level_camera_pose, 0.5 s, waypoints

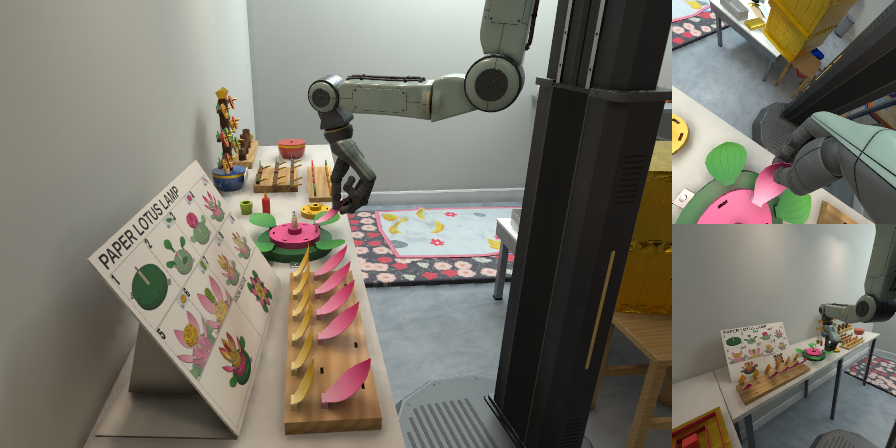R 9 414 1112, -37 93 -4, 93 37 4, 0, tips 20 48 148, 30 64 150, 9 64 150, -14 51 68. Base. Camera 517, 0 38 92, 100 0 0
R502603528463593496593537504000t500500500i500500500m500500500r500500500 B500500500

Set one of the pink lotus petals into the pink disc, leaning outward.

R501605528t501508498i499496498m500496498r500499501
